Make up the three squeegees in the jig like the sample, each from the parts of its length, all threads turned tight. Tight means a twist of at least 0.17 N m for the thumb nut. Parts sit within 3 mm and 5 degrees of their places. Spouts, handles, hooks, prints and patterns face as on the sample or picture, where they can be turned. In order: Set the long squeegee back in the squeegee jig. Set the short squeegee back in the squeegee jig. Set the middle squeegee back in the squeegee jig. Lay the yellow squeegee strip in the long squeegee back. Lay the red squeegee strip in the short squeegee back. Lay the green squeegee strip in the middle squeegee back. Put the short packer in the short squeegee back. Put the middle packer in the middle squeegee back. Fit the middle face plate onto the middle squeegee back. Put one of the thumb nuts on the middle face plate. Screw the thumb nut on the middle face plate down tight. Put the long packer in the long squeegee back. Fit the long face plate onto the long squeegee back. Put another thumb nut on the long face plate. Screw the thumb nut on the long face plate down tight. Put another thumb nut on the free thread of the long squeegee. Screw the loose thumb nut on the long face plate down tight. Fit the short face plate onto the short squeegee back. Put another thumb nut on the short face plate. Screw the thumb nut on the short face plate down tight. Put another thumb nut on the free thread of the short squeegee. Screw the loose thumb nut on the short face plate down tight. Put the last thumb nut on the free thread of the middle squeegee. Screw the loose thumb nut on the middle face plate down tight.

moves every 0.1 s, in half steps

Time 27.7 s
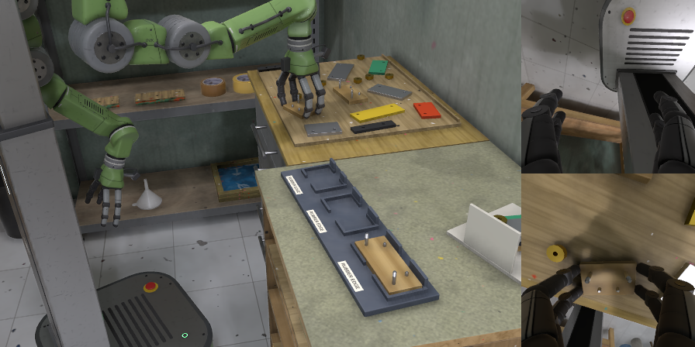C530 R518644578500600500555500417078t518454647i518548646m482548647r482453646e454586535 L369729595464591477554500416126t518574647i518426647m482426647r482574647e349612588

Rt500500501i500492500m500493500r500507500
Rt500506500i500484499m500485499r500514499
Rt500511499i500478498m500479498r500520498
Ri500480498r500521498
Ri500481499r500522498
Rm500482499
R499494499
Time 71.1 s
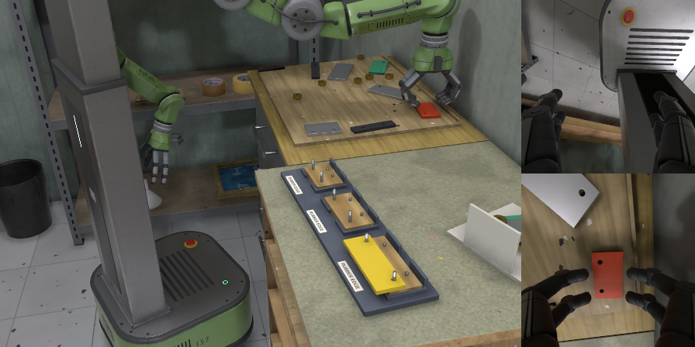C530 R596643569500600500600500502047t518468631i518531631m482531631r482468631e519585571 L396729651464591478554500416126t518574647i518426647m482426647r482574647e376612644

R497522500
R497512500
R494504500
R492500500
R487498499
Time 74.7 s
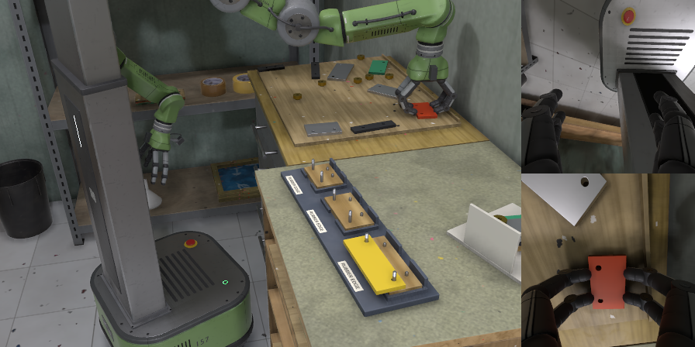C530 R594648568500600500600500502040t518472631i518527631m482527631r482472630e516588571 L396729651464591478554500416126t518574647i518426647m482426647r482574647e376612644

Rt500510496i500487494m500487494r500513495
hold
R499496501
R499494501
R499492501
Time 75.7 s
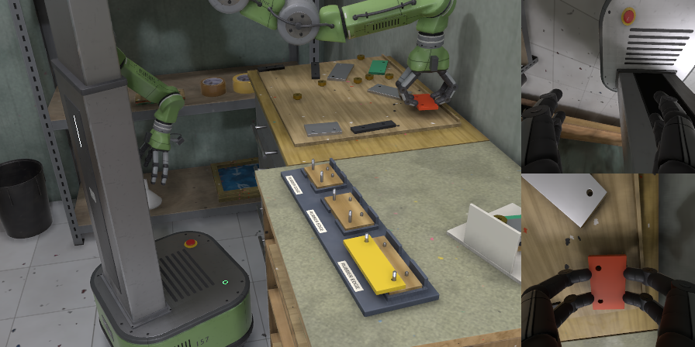C530 R594641568501600500600499502039t518472631i518527630m482527630r482473630e517587571 L396729651464591478554500416126t518574647i518426647m482426647r482574647e376612644

R493444496499494501500
R483454486499480501500
R468468470500462500500
R451480450500440500500
R432486432499418501500
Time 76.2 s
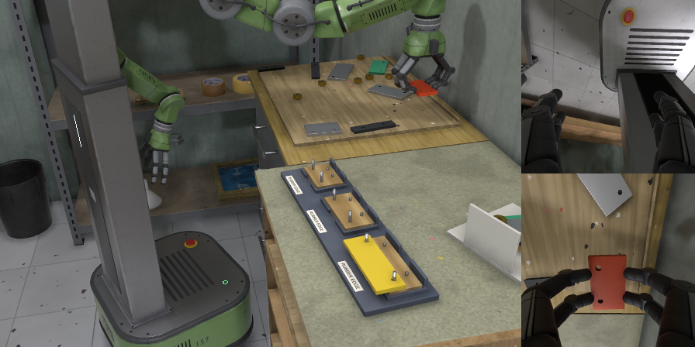C530 R588631562501600500596499528039t518472631i518527630m482527630r482473630e513587568 L396729651464591478554500416126t518574647i518426647m482426647r482574647e376612644

R420488421499402501500
R414490413500394503500e434500468 Le500502500
R412492410500390503500e430490469 Le500504500
R410494409499388501500
R410498409499388501500
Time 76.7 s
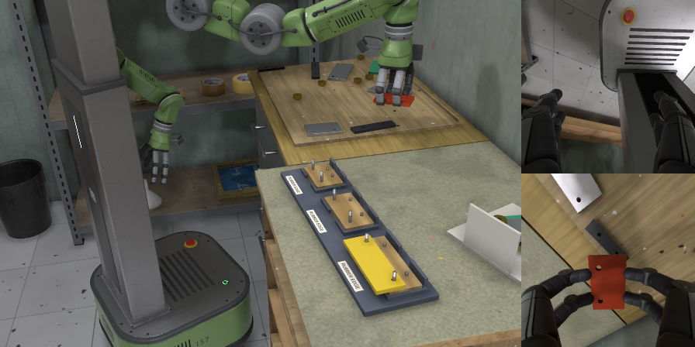C530 R567629541501600500535499594039t518472631i518527630m482527630r482473630e495589560 L395729651464591478553500416126t518574647i518426647m482426647r482574647e375612644

R412498410499388501500
R412502410499388501500
R410506409499386501500
R412510410499388501500
R412510410499388501500
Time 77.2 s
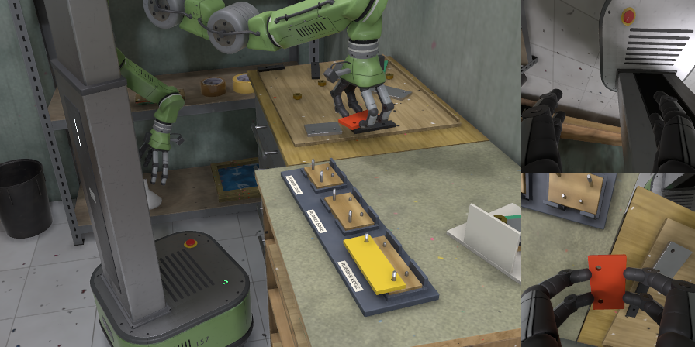C530 R544630517501600501440500580039t518472631i518527630m482527630r482473630e480585556 L395729651464591478554500416126t518574647i518426647m482426647r482574647e375612644

R413512412499390501500
R416514414497392500500
R422514423497400500500
R432514432497412500500i500487495m500487495r500512496
R446510446499430501500e487502485
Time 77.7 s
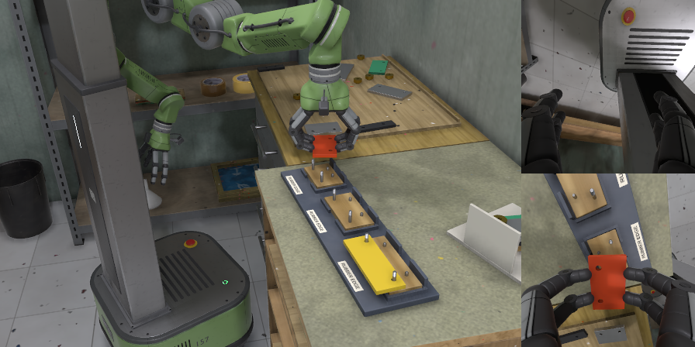C530 R524633496501600501400501502039t518472631i518527630m482527630r482472630e471582551 L395729651464591478554500416126t518574647i518426647m482426647r482574647e375612644

R459508461499450501500e493510487
R474504475499468501500e494510492 Le503498500
R487500488499482501500
R496498496
hold
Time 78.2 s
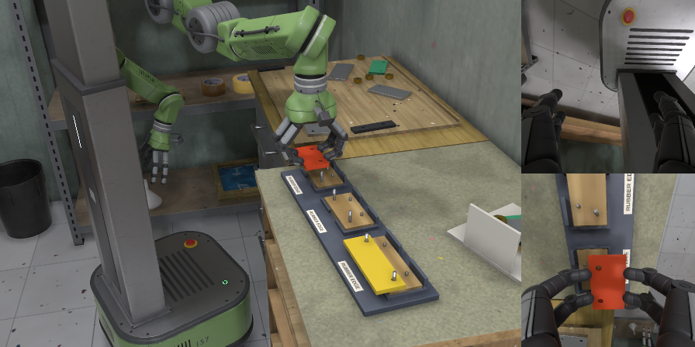C530 R518635490500600500403500475039t518472631i518527630m482527630r482472630e470583549 L395729651464591478554500416126t518574647i518426647m482426647r482574647e375612644

R499498501499500499500
hold
hold
R500504503
R503510503500498500500
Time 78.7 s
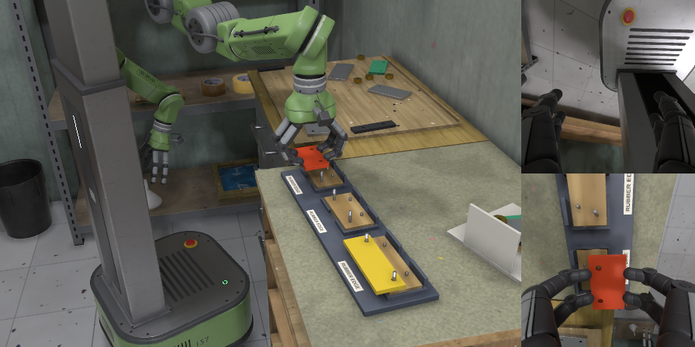C530 R518635490500600500403500475039t518472631i518527630m482527630r482472630e470583549 L395729651464591478554500416126t518574647i518426647m482426647r482574647e375612644

R503516503
R501520501
R499518501
R499514501
R499506501
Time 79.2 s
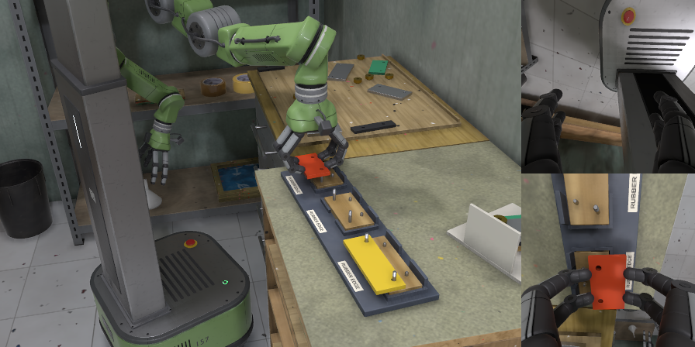C530 R518640490500600500404500474039t518472631i518527630m482527630r482472630e470585550 L395729651464591478554500416126t518574647i518426647m482426647r482574647e375612644

hold
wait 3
R500500503
hold
hold
hold
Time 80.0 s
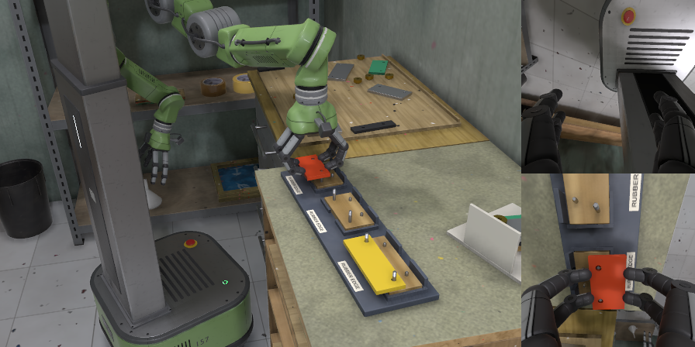C530 R518640490500600500404500474039t518472631i518527630m482527630r482472630e470586550 L395729651464591478554500416126t518574647i518426647m482426647r482574647e375612644

R500502503
R500508503
R499516501
R500518500
R500514500
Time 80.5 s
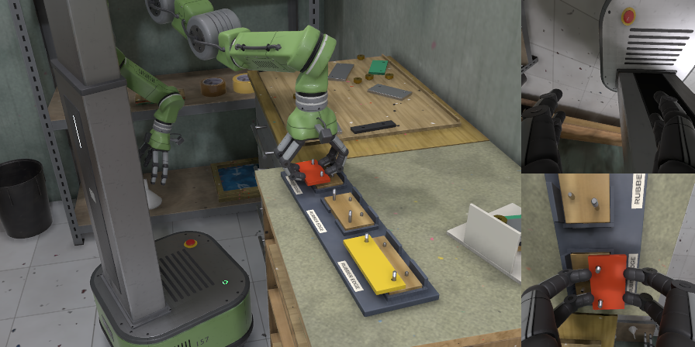C530 R518644490500600500403500474039t518472631i518527630m482527630r482472630e470587550 L395729651464591478554500416126t518574647i518426647m482426647r482574647e375612644

R499508501
R499506501
hold
hold
R499504501t500505498i500493498m500493498r500506499
R499502501t500499500i500499500m500499500r500501500
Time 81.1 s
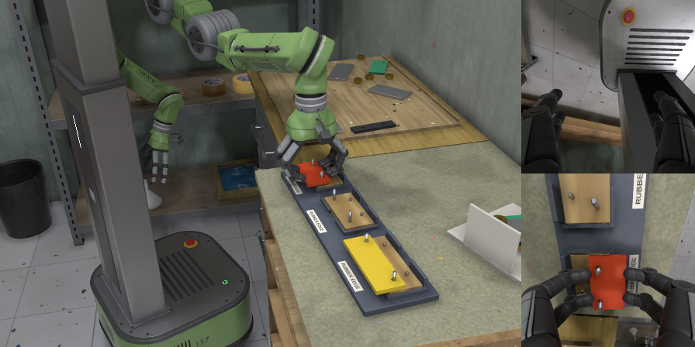C530 R518644490501600499404501474039t518472631i518527630m482527630r482472630e470588550 L395729651464591478554500416126t518574647i518426647m482426647r482574647e375612644

Ri500501500m500501500r500499500
R500500503t500498500i500502500m500502500r500498500
R500498503t500497500i500503500m500503500r500497500
R500496503t500496500i500504500m500503500r500497500
R499486501t500495502i500504501m500504501r500497501
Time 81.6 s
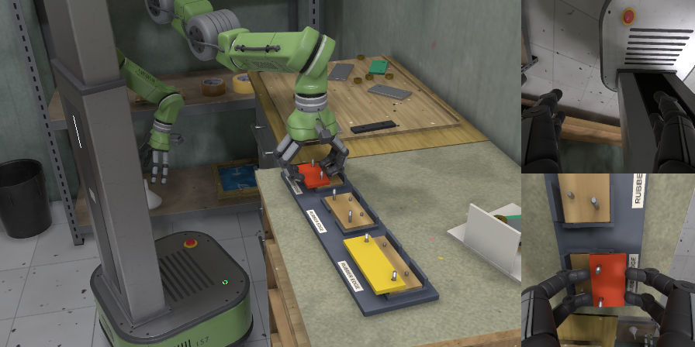C530 R518644490500600500403500474045t518469631i518530631m482530631r482470631e470587550 L395729651464591478554500416126t518574647i518426647m482426647r482574647e375612644

R499472501t500497501
R499458501t500499501r500498501
R499450501
R499452501
R499462501
